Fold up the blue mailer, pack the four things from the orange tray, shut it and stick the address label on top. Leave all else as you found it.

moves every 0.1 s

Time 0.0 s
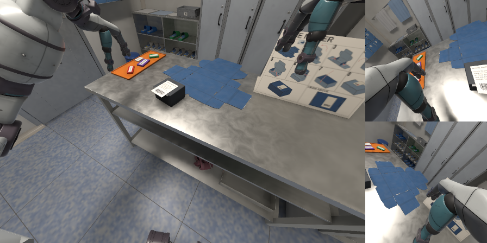C550 R576533336500600500521500598119t521486652i530630654m506630655e655525248 L431556387500600500479500402119t522514652i530370654m506370654e358570298 E511551

hold
Lt500502500i500497499m500499500
Lt500510496i500488494m500493496
Lt499519490i500478486m500483489
Lt500524485i500475480m500479486
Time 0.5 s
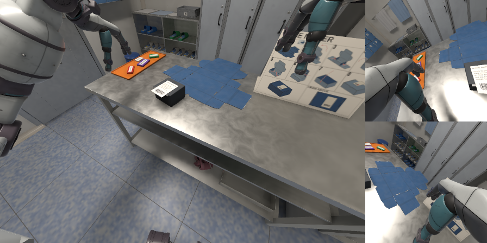C550 R576533336500600500521500598119t521486652i530630654m506630655e655525248 L431556387500600500479500402119t521528645i530355646m506358647e358570298 E511551

Lt501520484m500480484
Lt499513488i500491491m500490490
Lt500506493i500495495m500491491
Lt497502496
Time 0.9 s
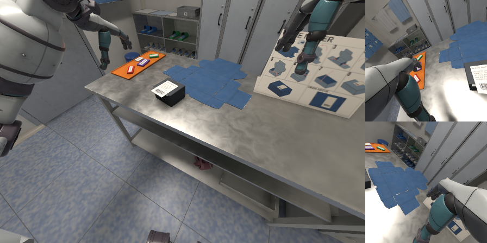C550 R576533336500600500521500598119t521486652i530630654m506630655e655525248 L431556387500600500479500402119t521544631i530341632m506342633e358570298 E511551

Lt500500498i500501500m500499499
L511503499500494500500t501496503i500506506m500506506
L527508497500484500500t502493507i500510509m500509509
L540511496500478500500t501490510i500511510m500511510e525502524
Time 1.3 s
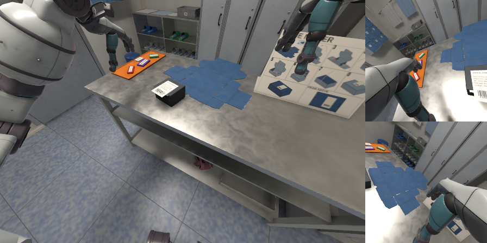C550 R576533336500600500521500598119t521486652i530630654m506630655e655525248 L438559386501600499494499400119t521539635i530348638m506347639e362571301 E511551

L543510496500476501500t500489509i500512509m500511509e523491526
L542510496500476501500t500488508i500506504m500506504e522484527
L541510496500476500500i500505504m500505504e524482528
L539510496500478500500t500499502i500502501m500501500e523478527
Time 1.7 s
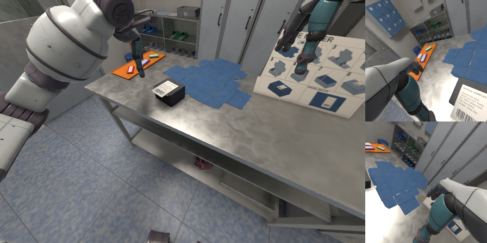C550 R576533336500600500521500598119t521486652i530630654m506630655e655525248 L456563384500600500530500405119t522526645i530357645m506356646e372566312 E511551

L534508497500482500500t500495502i500510504m500505501e516466523
L530507497500484500500t500507496i500501501m500501501e510452520
L529508496500484500500t500503497e510446519
L531510496500483500500t500500499i500496499m500499501e517446520
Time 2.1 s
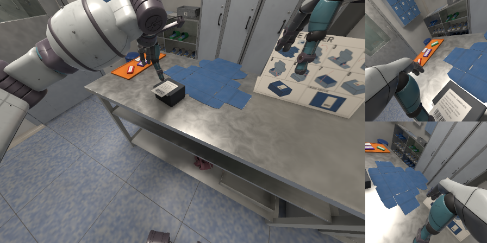C550 R576533336500600500521500598119t521486652i530630654m506630655e655525248 L469567383500600500553500415119t522529643i530359647m506357647e378548322 E511551

L533513497499483499500t500489504i500506502m500503500e524448520
L538518496499482499500t500499500i500500499m500501500e533456521
L539523496500482500500t501501500i500498499e542467522
L527517497500489500500m500498500e529480514
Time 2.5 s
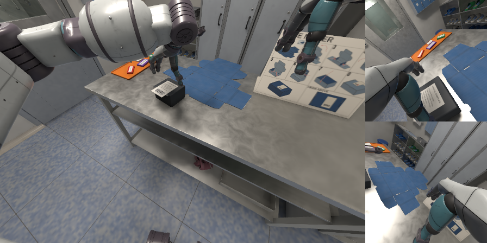C550 R576533336500600500521500598119t521486652i530630654m506630655e655525248 L484575381499600500573501432119t522526644i530359646m506359647e392529330 E511551

L511506499500496500500t500501500m500499500
hold
hold
L499500500
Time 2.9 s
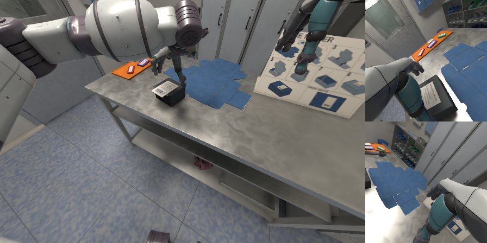C550 R576533336500600500521500598119t521486652i530630654m506630655e655525248 L485576381500600500574500433119t522526644i530358646m506358647e396527332 E511551

hold
hold
L501500500
hold
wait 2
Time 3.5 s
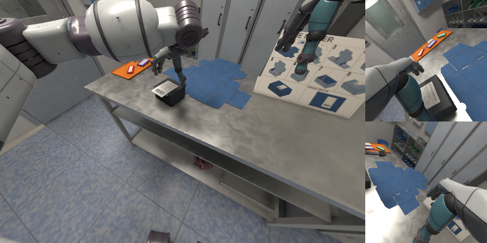C550 R576533336500600500521500598119t521486652i530630654m506630655e655525248 L485576381500600500574500433119t522526644i530358646m506358647e396528332 E511551

L499514500e498494499
L499527500e499488499
L499529499e499488499
L499524499e500486499
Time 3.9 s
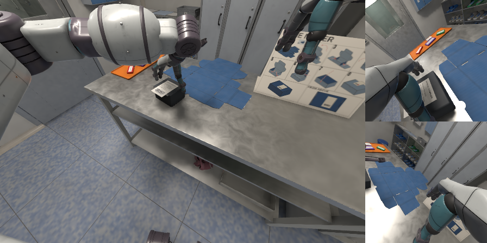C550 R576533336500600500521500598119t521486652i530630654m506630655e655525248 L485584380499600500574501433119t522526644i530358646m506358647e395524331 E511551

L500522499e502489500
L500518500e502489500
L500511500e501494500
L500503500e501497500
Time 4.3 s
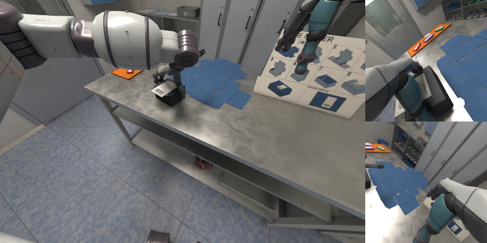C550 R576533336500600500521500598119t521486652i530630654m506630655e655525248 L485592380500600500574500433119t522526644i530358646m506358647e396520331 E511551

hold
L500500500
Lt500499501i500502501m500501501
Lt500495503i500505503m500505503
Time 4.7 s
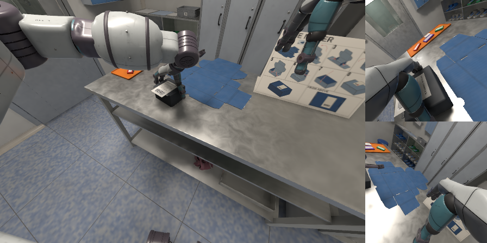C550 R576533336500600500521500598119t521486652i530630654m506630655e655525248 L485592380500600500574500433119t522526645i530359647m506358648e396520332 E511551

Lt500492505i500509505m500508505
Lt500490506i500510506m500510506
Lt500492504i500503502m500511504
Li500498498m500511502
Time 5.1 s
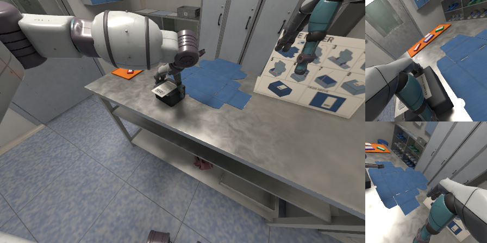C550 R576533336500600500521500598119t521486652i530630654m506630655e655525248 L485592381500600500574501433119t521519650i530362649m506371654e396520332 E511551

Lt500501499m500511501
Lt500494501i500508503m500503501
Lt500480504i499517506m500508501
Lt501464505i499526507m500513501
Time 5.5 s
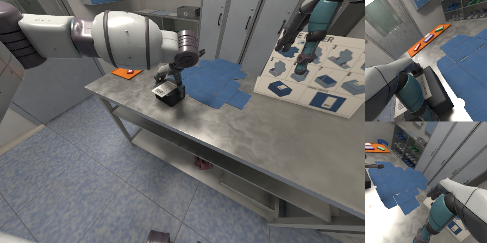C550 R576533336500600500521500598119t521486652i530630654m506630655e655525248 L485592381499600500574501433119t521512651i530366651m506372654e396520331 E511551

Lt501463504i499527506m500516501
Lm500517501
hold
hold
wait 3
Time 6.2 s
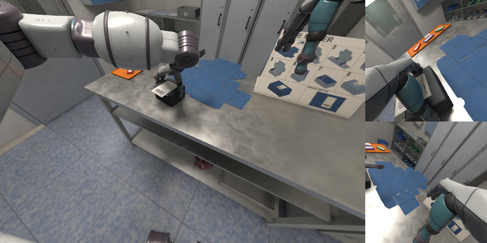C550 R576533336500600500521500598119t521486652i530630654m506630655e655525248 L485592380499600501574501433119t522510652i530365650m506371654e396520332 E511551

hold
L500501501499499499500
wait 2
L499499501
L499496501t500467503m500520501
L499493501
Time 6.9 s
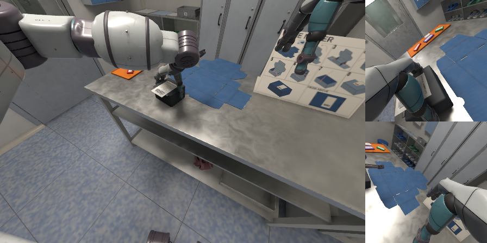C550 R576533336500600500521500598119t521486652i530630654m506630655e655525248 L485592380499600500574501433119t521510652i530365650m506371654e396519332 E511551

L499491501
hold
L500491501
hold
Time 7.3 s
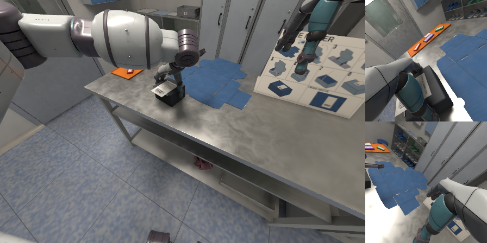C550 R576533336500600500521500598119t521486652i530630654m506630655e655525248 L485592380499600500574500433119t522510652i530365650m506371654e396519331 E511551

hold
L500489500t500465503m500517501
L500487500
L500485499e499487498
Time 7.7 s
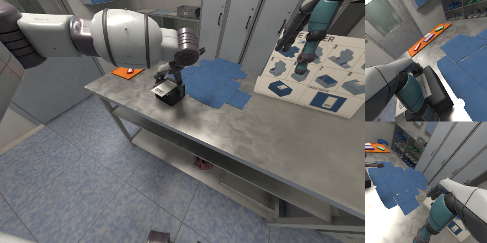C550 R576533336500600500521500598119t521486652i530630654m506630655e655525247 L485591380500600499575500434119t522510652i530365650m506371654e396519331 E511551

L500485499e500483498
L501487499
L501484498
hold
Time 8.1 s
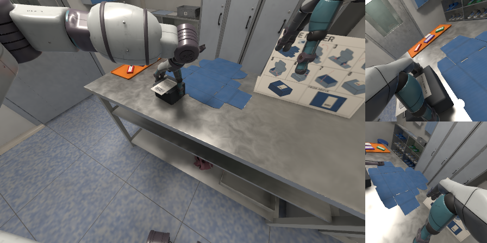C550 R576533336500600500521500598119t521486652i530630654m506630655e655525247 L485588380500600500575499433119t522510652i530365650m506371654e396515330 E511551

hold
L480493505500499501500
L461492512500498501500e473500487
L451493515500497500500e467499483
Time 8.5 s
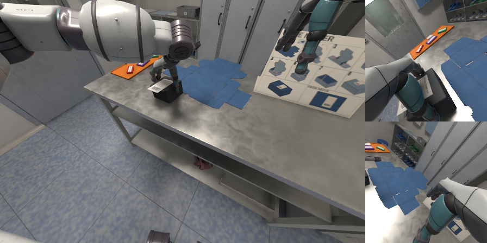C550 R576533336500600500521500598119t521486652i530630654m506630655e654525248 L477586383500600499575500434117t524509652i530370652m506373655e390515328 E511551

L450494516501497500500e467499482
L451494516501497500500e469501482
L452494515500497500500e472499482
L452494514500497501500e473501482
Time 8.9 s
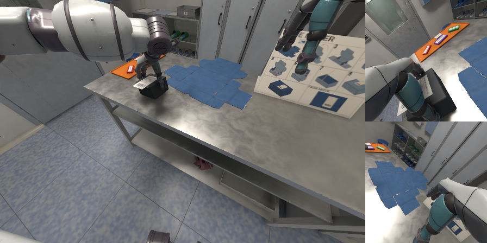C550 R576533336500600500521500598119t521486652i530630654m506630655e655525247 L458586390500600499579499438117t524509652i529370652m505373655e378516321 E511551

L451494515501497501500e473500481
L452494514501497500500e477501483
L452493515501497500500e476501481
L453494515501498500500e479502483
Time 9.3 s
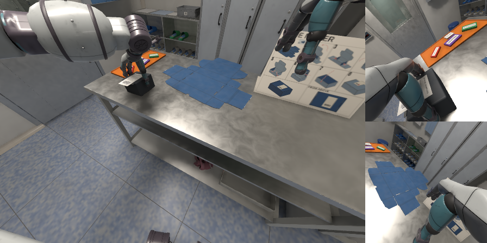C550 R576533336500600500521500598119t521486652i530630654m506630655e655525248 L438587397500600499581499442117t524509652i529370652m505373655e368517314 E511551

L452493515501497500500e480500483
L452494514501497500500e483500484
L452494515501498501500e484502485
L452494515501498501500e485502486
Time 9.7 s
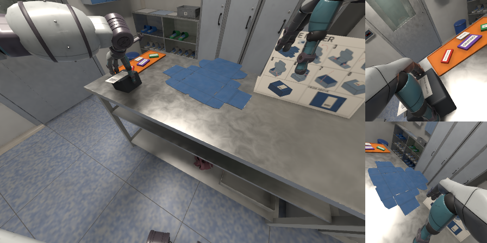C550 R576533336500600500521500598119t521486652i530630654m506630655e655525248 L418587404500600499584500445117t524509652i529370652m505373655e360518308 E511551

L453494515501497500500e487502487
L452493515501497500500e488501488
L455494514501498500500e489502488
L464500510e492503492
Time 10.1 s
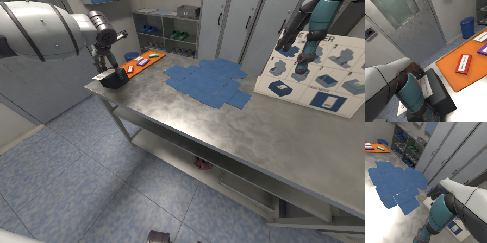C550 R576533336500600500521500598119t521486652i530630654m506630655e655525248 L399587411500600498586499449117t524509652i529370652m505373655e356519304 E511551

L477507506502499501500e495504495
L489511502e497505497
L494514501e499506500
L495514501499500499500e500503501
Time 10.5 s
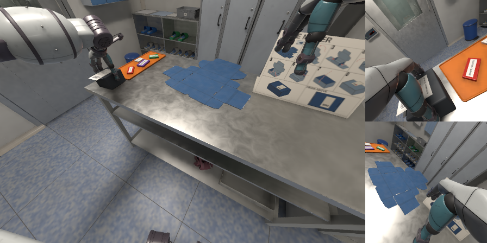C550 R576533337500600501521499598119t521486652i530630654m506630655e654526249 L394588414498600501586502450117t523509652i529370652m505373654e354521304 E511551

Le499502499
hold
hold
L499511500500500501500
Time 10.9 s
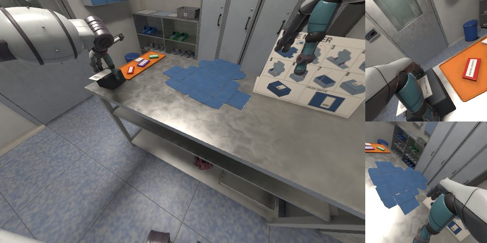C550 R576533337500600501521499598119t521486652i530630654m506630655e654526249 L394588414498600502586503450117t523509652i529370652m505373654e355521304 E511551

L504510499502500504500
L505509498502500505500
L503507498502500504500
L502506498501501503500
